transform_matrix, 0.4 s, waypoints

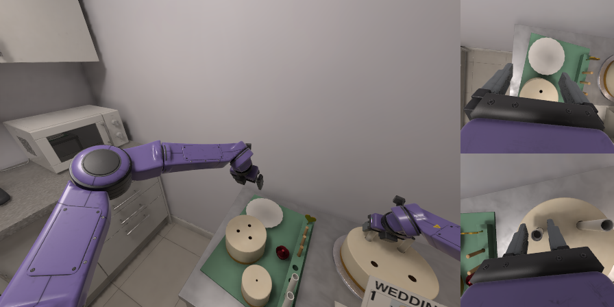R 682 -371 151, 49 -6 -87, -13 -99 0, 40. L 669 118 274, 49 -10 -87, -20 -98 0, 94. Base. Camera 136 28 720, 82 27 -50, 31 -95 0
right matrix: 0.860 -0.130 0.494 0.682 -0.115 -0.992 -0.060 -0.371 0.497 -0.005 -0.868 0.151; gripper: 0.040
left matrix: 0.850 -0.203 0.485 0.669 -0.175 -0.979 -0.103 0.118 0.496 0.003 -0.868 0.274; gripper: 0.094
base: 0.000 0.000 0.000

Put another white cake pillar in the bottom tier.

right matrix: 0.859 -0.139 0.492 0.672 -0.123 -0.990 -0.065 -0.358 0.497 -0.005 -0.868 0.213
